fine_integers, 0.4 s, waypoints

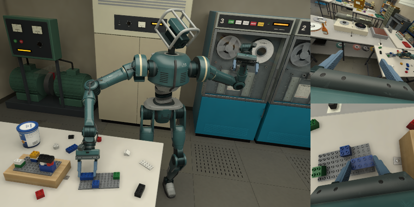R 541 -521 31, 60 -5 -80, -8 -100 0, 62. L 330 356 513, 80 -42 -43, -45 -89 3, 110. Base. Camera 1333 -388 818, -87 20 -44, 19 98 7
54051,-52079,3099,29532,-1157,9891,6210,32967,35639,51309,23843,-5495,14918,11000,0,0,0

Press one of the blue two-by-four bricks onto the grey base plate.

54051,-52079,1299,29549,-1077,9860,5314,33034,35605,51251,23851,-5498,14911,11000,-2,-2,1
